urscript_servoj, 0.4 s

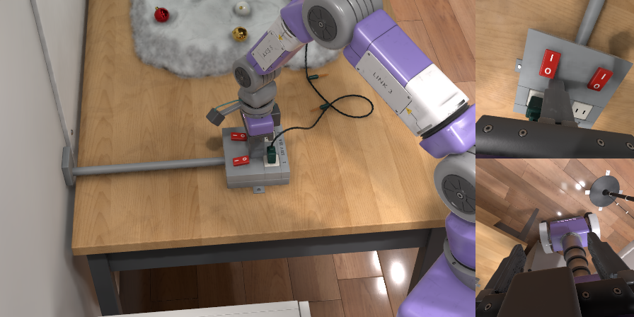R joints -37 40 -1 89 -17 64 45, 423 74 308, 0 0 -100, 0 -100 0, 94. L joints 81 38 -3 90 -1 32 -120, 87 652 54, 0 0 -100, 62 79 0, 0. Torso joints 253. Camera -790 -58 1245, 51 45 -73, 64 -77 -1
servoj([-0.6476, 0.6941, -0.0241, 1.5592, -0.2967, 1.1170, 0.7897]) # right
rq_move(0) # right
servoj([1.4181, 0.6718, -0.0508, 1.5627, -0.0206, 0.5586, -2.1007]) # left
rq_move(255) # left
set_torso([0.253])

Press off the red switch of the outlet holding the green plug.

servoj([-0.6494, 0.6974, -0.0240, 1.5548, -0.2968, 1.1194, 0.7912]) # right
servoj([1.4193, 0.6886, -0.0498, 1.5520, -0.0209, 0.5531, -2.1011]) # left
rq_move(254) # left
